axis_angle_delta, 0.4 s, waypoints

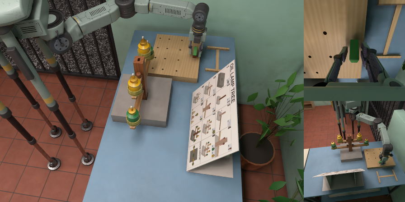R 899 -3 79, 0 1 -100, 93 -36 0, 38. Base. Camera 518 -952 1033, 8 57 -82, 98 -18 -4

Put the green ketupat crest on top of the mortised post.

position: 0.0 0.1 0.0; rotation: -0.02 -1.00 0.08 0.1; gripper: 1.5
base: 0.0 0.0 0.0
